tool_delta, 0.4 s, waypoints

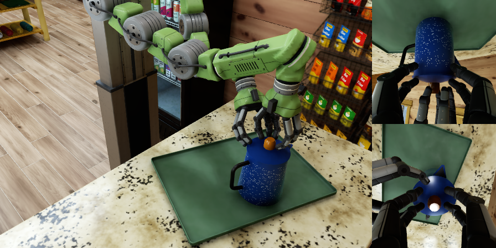R 253 531 677, 0 100 -1, 64 -1 -77, 41, tips 19 -29 146, 18 28 146, -18 28 147, -18 -29 146. L 224 566 715, 22 66 -72, 96 -1 28, 63, tips 18 40 146, 18 -39 146, -18 -40 146, -18 40 146. Base. Camera 730, 1 59 81, 100 -2 0

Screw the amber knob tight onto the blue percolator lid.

R494487500501500396501t500500500i500501500m500500499r500500499 L506500505501502499501t500500500i500499500m500500501r500501501 B500500500
